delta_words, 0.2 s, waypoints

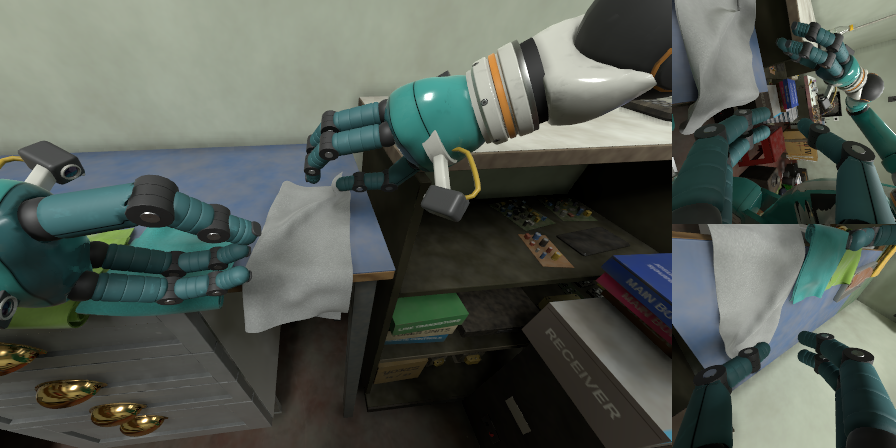R -3 131 244, -74 56 36, -67 -66 -35, 30, tips 0 -24 145, 12 23 147, -12 23 146. L -78 131 126, 89 33 31, 40 -90 -19, 30, tips 0 24 145, 12 -23 146, -12 -23 147. Base. Head -6 40. Camera 1052, 0 64 77, 100 0 0

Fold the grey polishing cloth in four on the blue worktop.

R right 9 down 2 near 19 tipaway 3 tipleft 5 close 1t500500500i500500500m500500500 L left 6 down 2 near 14 tipaway 2 ccw 2 tipright 6 close 1i500500500m500500500 B500500500
